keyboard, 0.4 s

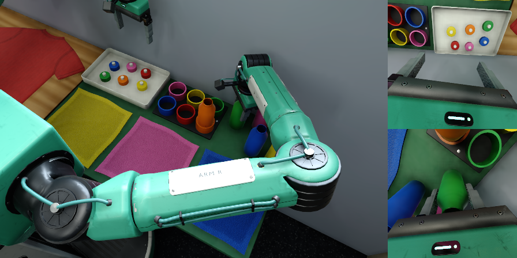R 183 749 528, -1 100 1, -29 -1 96, 55. L -169 588 713, 0 100 0, -83 0 56, 110. Base. Camera 841, 3 86 51, 100 -4 0

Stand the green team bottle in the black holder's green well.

R> a2 r41 w1 x4
